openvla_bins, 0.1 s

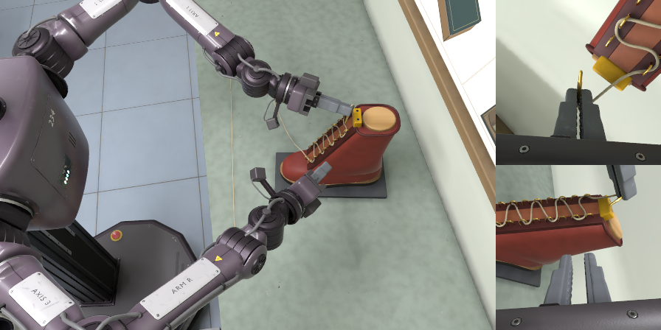R 161 12 963, 61 -51 61, 42 -44 -79, 12. L 214 -121 973, 93 34 -11, 26 -44 86, 3. Base. Camera 1103, -8 -51 -86

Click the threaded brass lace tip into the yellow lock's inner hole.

128 128 128 128 128 128 28 127 127 127 139 137 126 1 128 128 128
